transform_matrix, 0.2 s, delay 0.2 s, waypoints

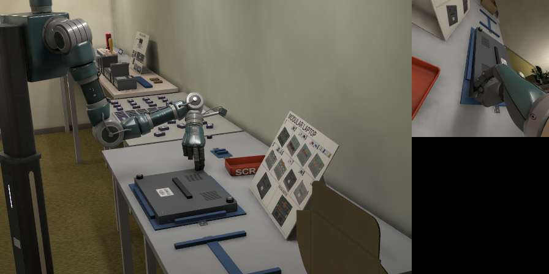R 346 -439 48, -2 -1 -100, -72 -69 2, 13, tips 16 35 123, 24 58 125, 7 67 126, -10 43 56, -22 42 51. Base. Camera -959 -1834 704, 67 69 -28, 71 -70 -4
matrix: 0.695 -0.719 -0.022 0.346 -0.719 -0.694 -0.013 -0.439 -0.006 0.025 -1.000 0.048; gripper: 0.013; thumb: 0.016 0.035 0.123; index: 0.024 0.058 0.125; middle: 0.007 0.067 0.126; ring: -0.010 0.043 0.056; little: -0.022 0.042 0.051
base: 0.000 0.000 0.000

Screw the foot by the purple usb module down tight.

matrix: 0.515 -0.857 -0.030 0.345 -0.857 -0.515 0.003 -0.432 -0.018 0.024 -1.000 0.046; gripper: 0.000; thumb: 0.017 0.040 0.122; index: 0.023 0.056 0.125; middle: 0.006 0.055 0.122; ring: -0.010 0.044 0.056; little: -0.021 0.041 0.052
